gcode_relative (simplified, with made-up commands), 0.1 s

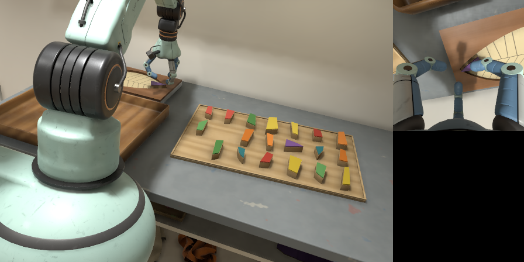R 594 111 71, 2 3 -100, 67 74 4, 48, tips 0 -32 133, 28 16 133, -28 16 133. Base. Camera -524 -368 600, 82 25 -51, 35 -93 10

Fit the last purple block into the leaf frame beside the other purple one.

G91 G1 X-6.6 Y-24.6 Z0.1 A-0.1 B-0.1 C-0.7 S48.6
